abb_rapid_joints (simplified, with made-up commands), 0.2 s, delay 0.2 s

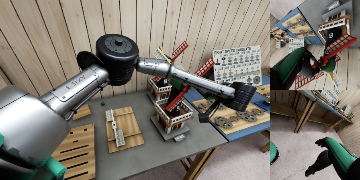R joints -59 10 37 109 76 -37 -57, 115 -449 791, 1 1 -100, 100 0 1, 96, tips 15 -12 123, 21 106 124, 4 106 125, -13 107 122, -28 104 102. L joints 102 4 -110 80 41 -86 -22, 601 30 1179, 65 76 -2, -52 46 72, 9, tips 15 -31 124, 15 -64 125, 7 -45 62, -10 -43 56, -22 -42 51. Torso joints 388. Base. Head 29 34. Camera 84 42 1464, 72 40 -58, 48 -88 -1
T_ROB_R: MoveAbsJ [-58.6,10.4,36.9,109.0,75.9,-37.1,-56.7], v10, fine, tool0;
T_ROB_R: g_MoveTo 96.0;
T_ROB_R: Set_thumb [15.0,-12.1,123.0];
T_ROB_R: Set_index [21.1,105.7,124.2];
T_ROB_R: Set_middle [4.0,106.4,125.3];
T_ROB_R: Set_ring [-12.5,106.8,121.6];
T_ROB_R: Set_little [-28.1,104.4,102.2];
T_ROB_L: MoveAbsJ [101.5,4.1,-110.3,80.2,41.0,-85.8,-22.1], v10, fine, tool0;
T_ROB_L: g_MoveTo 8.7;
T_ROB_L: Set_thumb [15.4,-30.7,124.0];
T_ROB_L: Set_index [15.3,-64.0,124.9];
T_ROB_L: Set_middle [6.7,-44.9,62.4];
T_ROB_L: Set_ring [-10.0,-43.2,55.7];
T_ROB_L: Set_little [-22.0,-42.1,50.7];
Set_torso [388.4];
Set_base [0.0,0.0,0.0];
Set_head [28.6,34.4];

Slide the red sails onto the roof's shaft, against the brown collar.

T_ROB_R: Set_thumb [14.9,-12.0,123.1];
T_ROB_R: Set_index [21.1,105.6,124.3];
T_ROB_R: Set_middle [3.9,106.3,125.3];
T_ROB_R: Set_ring [-12.6,106.7,121.6];
T_ROB_R: Set_little [-28.2,104.3,102.2];
T_ROB_L: MoveAbsJ [101.6,4.5,-110.2,80.2,41.1,-85.5,-22.4], v10, fine, tool0;
T_ROB_L: g_MoveTo 12.0;
T_ROB_L: Set_thumb [15.3,-27.8,124.2];
T_ROB_L: Set_index [15.4,-66.3,125.2];
T_ROB_L: Set_middle [6.7,-44.9,62.3];
T_ROB_L: Set_ring [-10.1,-43.5,55.6];
T_ROB_L: Set_little [-21.6,-42.1,50.7];
Set_base [-0.1,0.1,0.0];
